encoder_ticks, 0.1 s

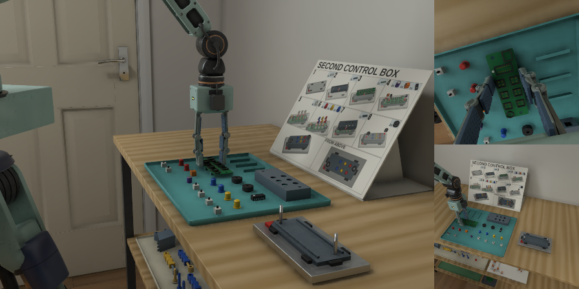R joints -62 52 -17 94 23 38 85, 378 403 32, 0 0 -100, 80 61 0, 48. Torso joints 398. Base. Camera 708 -655 338, -28 93 -24, 96 29 0
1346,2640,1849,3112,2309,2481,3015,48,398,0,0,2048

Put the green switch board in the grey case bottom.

1346,2639,1849,3112,2309,2481,3015,38,398,0,0,2048
